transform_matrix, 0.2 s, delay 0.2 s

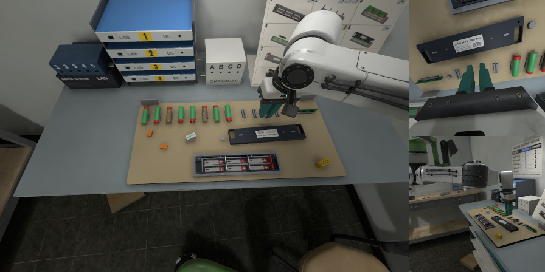R 817 113 73, 0 0 -100, -34 94 0, 15. Base. Head 18 65. Camera 500 214 472, 40 13 -91, 31 -95 0
matrix: -0.939 -0.344 -0.003 0.817 -0.344 0.939 0.003 0.113 0.002 0.004 -1.000 0.073; gripper: 0.015
base: 0.000 0.000 0.000
head: 0.317 1.134

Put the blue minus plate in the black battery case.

matrix: -0.939 -0.343 0.003 0.857 -0.343 0.939 0.002 0.097 -0.003 0.001 -1.000 0.059
base: 0.000 0.000 -0.001
